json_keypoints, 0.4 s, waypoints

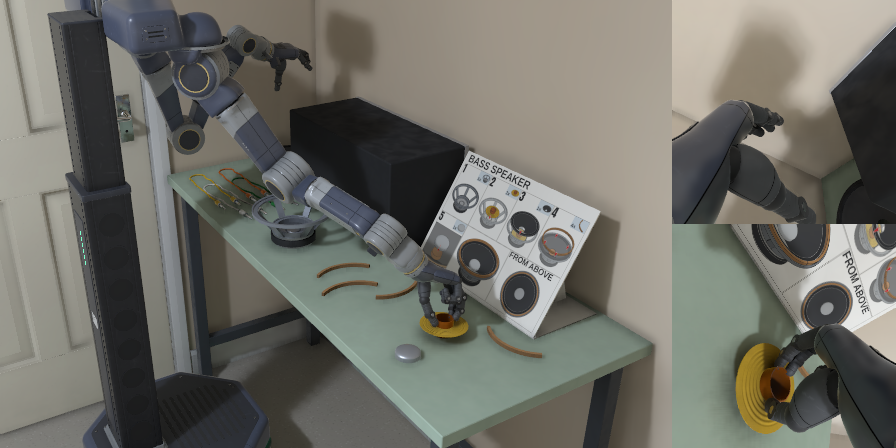R 412 -660 42, 0 -36 -93, 100 0 0, 34, tips 15 22 124, 24 72 125, 6 71 125, -10 40 61, -21 39 55. L 537 238 341, 37 33 -87, -92 -4 -40, 96, tips 15 12 123, 21 -106 124, 4 -106 125, -13 -107 122, -28 -104 102. Base. Camera -491 -1724 930, 46 77 -44, 86 -51 0
{"right": {"points": [412.0, -616.1, 153.4, 385.1, -659.7, 41.6, 439.3, -660.0, 41.8], "thumb": [15.2, 22.4, 124.2], "index": [23.9, 71.8, 125.5], "middle": [6.4, 71.4, 125.0], "ring": [-9.9, 40.0, 60.9], "little": [-20.8, 39.4, 54.9]}, "left": {"points": [492.7, 197.8, 445.4, 483.5, 235.8, 318.0, 589.7, 240.1, 364.4], "thumb": [15.0, 12.0, 123.1], "index": [21.1, -105.7, 124.2], "middle": [4.0, -106.2, 125.3], "ring": [-12.5, -106.9, 121.5], "little": [-28.1, -104.4, 102.2]}, "base": [0.0, 0.0, 0.000]}

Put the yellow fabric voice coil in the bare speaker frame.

{"right": {"points": [412.3, -616.3, 162.1, 392.8, -659.9, 50.3, 432.0, -660.1, 50.4], "thumb": [16.3, 28.4, 123.3], "index": [23.0, 67.7, 124.5], "middle": [6.4, 67.7, 124.1], "ring": [-9.9, 40.5, 58.3], "little": [-21.1, 40.5, 52.0]}, "left": {"points": [492.7, 197.4, 445.5, 483.5, 235.4, 318.1, 589.7, 239.7, 364.5]}, "base": [-0.2, -0.2, 0.000]}
